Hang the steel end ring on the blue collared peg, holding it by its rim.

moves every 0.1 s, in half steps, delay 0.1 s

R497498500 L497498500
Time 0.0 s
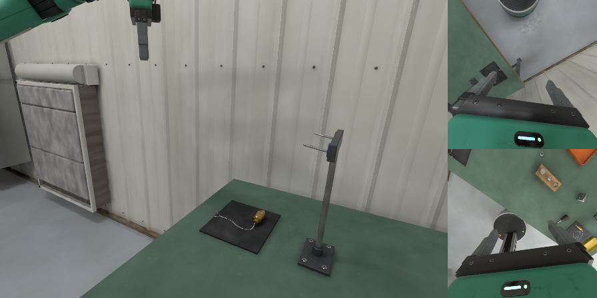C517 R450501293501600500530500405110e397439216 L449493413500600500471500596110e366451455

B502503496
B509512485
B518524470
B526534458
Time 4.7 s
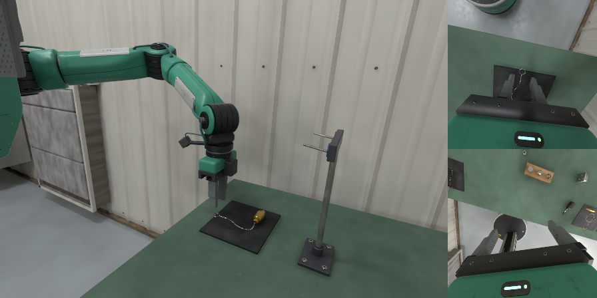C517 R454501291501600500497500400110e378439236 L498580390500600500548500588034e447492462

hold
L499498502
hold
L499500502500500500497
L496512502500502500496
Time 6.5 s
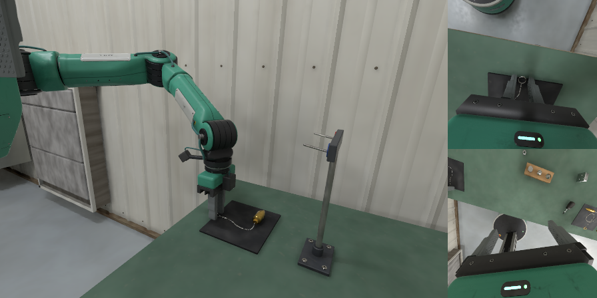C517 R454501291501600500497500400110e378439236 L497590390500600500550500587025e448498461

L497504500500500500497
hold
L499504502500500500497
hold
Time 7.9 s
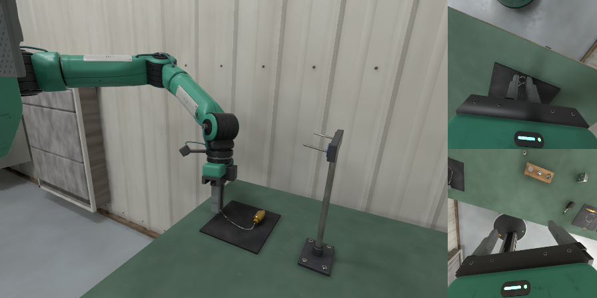C517 R454501291501600500497500400110e378439236 L498585389498598482530518594016e445499469

Re505502504 L510470497464464508500
L509468494463464510500
L512466494463462510500
L512476494462462512500
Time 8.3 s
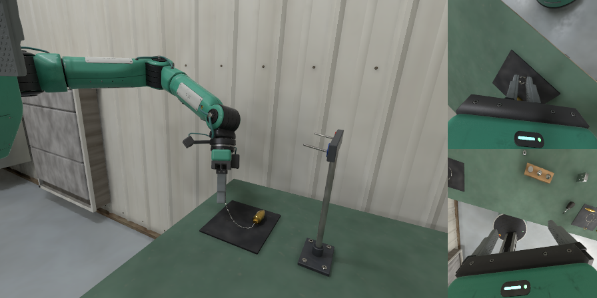C517 R454501291501600500497500400110e378439236 L501578388501590456503544590016e440501479

L515476493461462513500
L515476493459462515500
L515476493461460516500
L516478492461460516500
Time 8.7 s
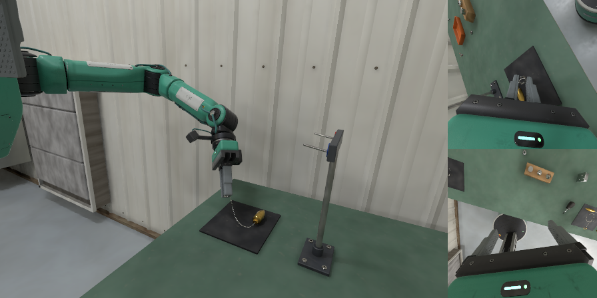C517 R454501291501600500497500400110e378439236 L504573387508574434474566571016e435509488

L517480490461462516500
L519482491461464519500
L519482491461464519500
L518482493463464520500
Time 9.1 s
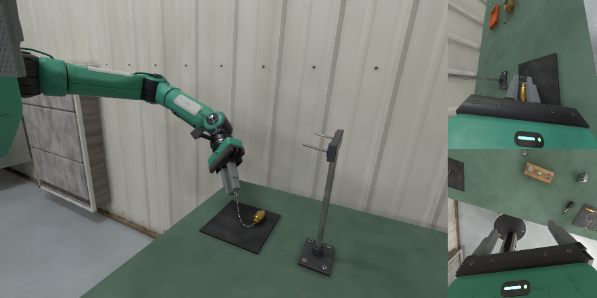C517 R454501291501600500497500400110e378439236 L508569385521555419448576538016e431517492

L516482492462464522500
L516480492463464520500
L516480492463466520500
L516480492465468521500
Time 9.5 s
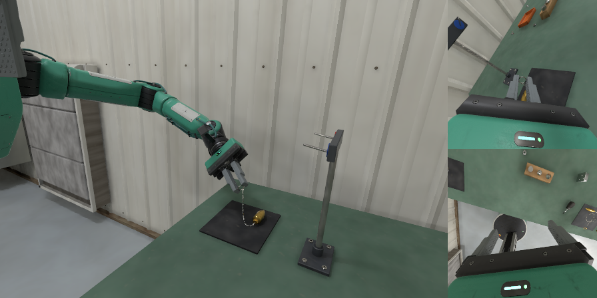C517 R454501291501600500497500400110e378439236 L512566383537536414430572500016e427525495

L516482492465468521500
L513482492465468521500
L513482492465470521500
L512480494469472519500
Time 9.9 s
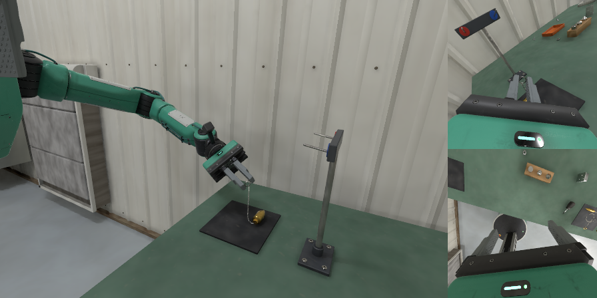C517 R454501291501600500497500400110e378439236 L516562381553521418424554465016e425533494

L510480493469472519500
L511480495470472518500
L510478497471474516500
L510476503472474514500e493536485
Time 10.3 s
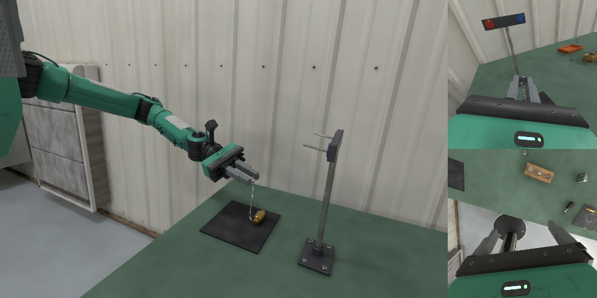C517 R454501291501600500497500400110e378439236 L519558380567511427428532439016e424538492

L511472508475476511500
L512464514477476508500
L513458519480478507500
L512456524481480506500
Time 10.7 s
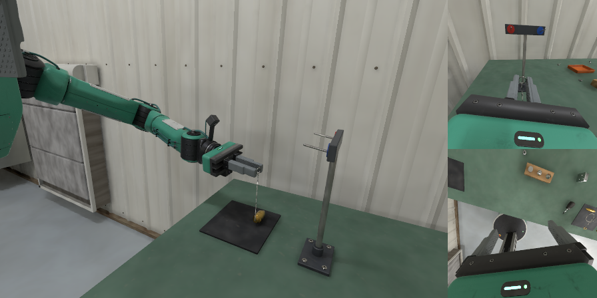C517 R454501291501600500497500400110e378439236 L522552382579504439438512422016e423544490

L513460527486482502500
L513470527490486500500
L514476528493488500500
L514482528
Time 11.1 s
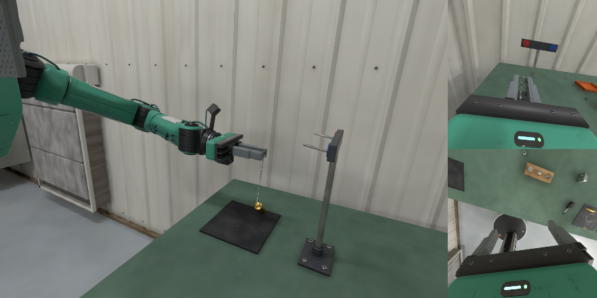C517 R454501291501600500497500400110e378439236 L525544387586501449449501414016e423545490

L512482524
L507484520
L505484514
L503482502
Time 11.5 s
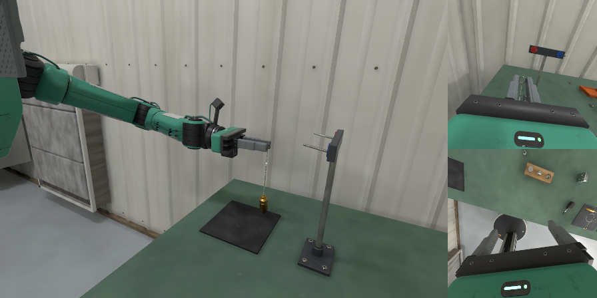C517 R454501291501600500497500400110e378439236 L528541392587500452452500413016e422543492

L500482493
L498484479
L498482469
L497480456
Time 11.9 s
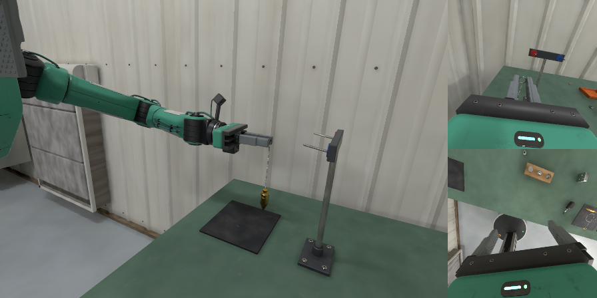C517 R454501291501600500497500400110e378439236 L529538391587500452452500413016e424540491

L497478446
L497478433
L497478426
L497478423
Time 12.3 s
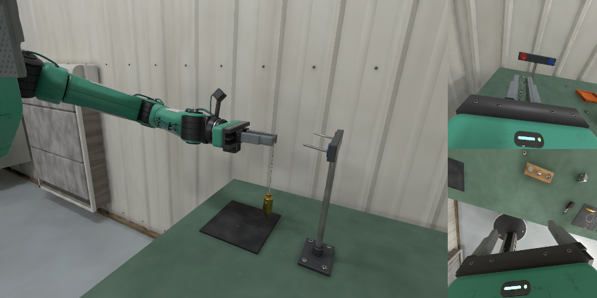C517 R454501291501600500497500400110e378439236 L529534379587500451451500413016e430539484

L497478426
L496482435
L497482443
L497486456
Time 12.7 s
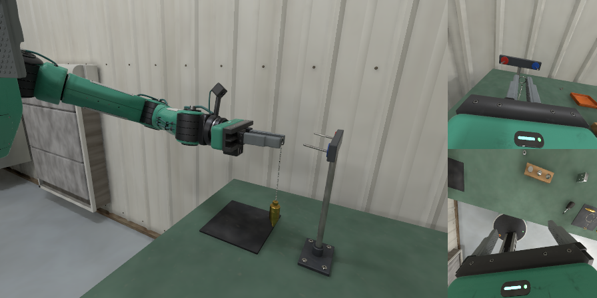C517 R454501291501600500497500400110e378439236 L529530363587500452452500413016e438538472

L496488468
L497490480
L497492488
L498496496
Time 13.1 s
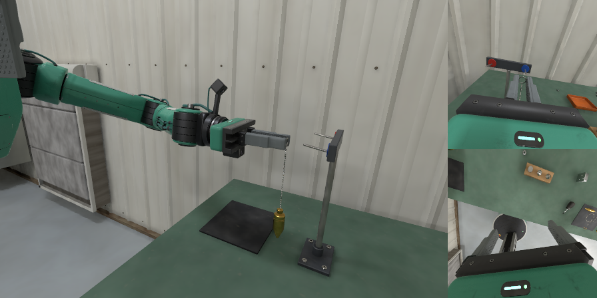C517 R454501291501600500497500400110e378439236 L529528355587500452452500413016e441537466

hold
hold
hold
hold
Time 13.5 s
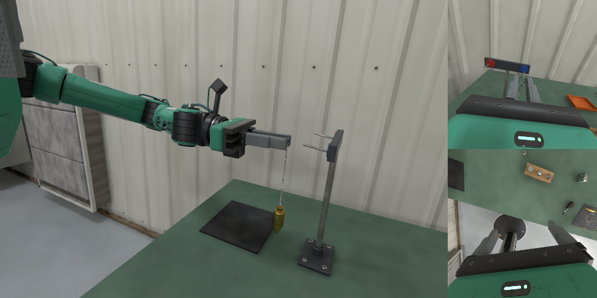C517 R454501291501600500497500400110e378439236 L529528354587500452452500413016e441537465

hold
hold
L497496500
L498496499
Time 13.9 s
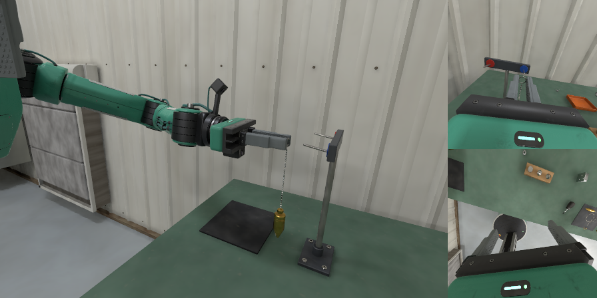C517 R454501291501600500497500400110e378439236 L529528354587500451451500413016e441537465

L500496497
L504496495
L508496493
L511496491
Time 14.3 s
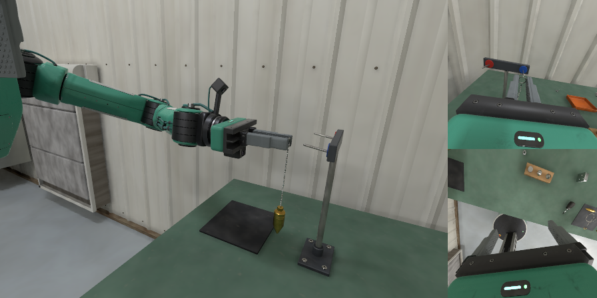C517 R454501291501600500497500400110e378439236 L530528353587500451451500413016e442537464

L514496491
L520496490
L521496488
L519498487
